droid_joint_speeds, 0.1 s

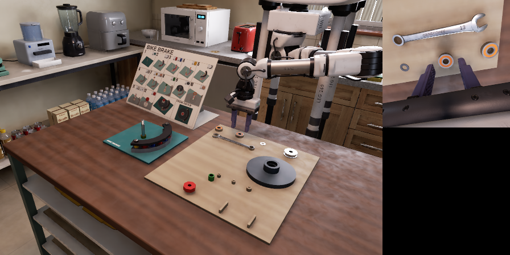R joints -65 101 92 138 84 81 106, 560 -24 50, 0 0 -100, 3 -100 0, 44. Torso joints 661. Base. Camera 1441 361 536, -73 -51 -46, -58 81 2

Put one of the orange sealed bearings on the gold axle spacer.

[0.02, -0.04, 0.12, 0.01, 0.12, -0.05, -0.02, 0.60, 0.000, 0.000, 0.000, 0.00]
